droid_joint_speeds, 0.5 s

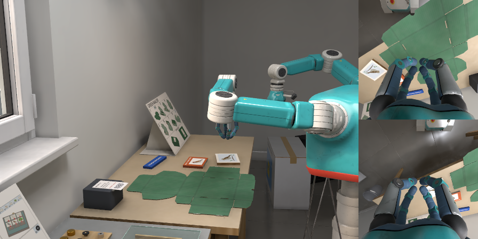R joints 107 61 -91 106 110 -81 18, 446 -198 974, 1 0 -100, 70 71 1, 12, tips 0 -13 123, 13 0 123, 0 13 123, -13 0 123. L joints 85 59 -62 105 98 -98 20, 447 212 965, -1 0 -100, -71 71 1, 12, tips 0 13 123, 12 0 123, 0 -12 123, -12 0 123. Torso joints 367. Base. Camera -519 1672 1410, 63 -75 -21, -77 -64 -1

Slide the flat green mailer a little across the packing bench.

[0.01, 0.00, 0.00, 0.01, 0.00, 0.00, 0.01, 0.90, 0.000, 0.000, 0.000, 0.000, 0.000, 0.000, 0.000, 0.000, 0.000, 0.000, 0.000, 0.000, 0.00, 0.01, 0.00, 0.01, 0.00, 0.00, 0.00, 0.91, 0.000, 0.000, 0.000, 0.000, 0.000, 0.000, 0.000, 0.000, 0.000, 0.000, 0.000, 0.000, 0.000, -0.056, -0.001, 0.012]
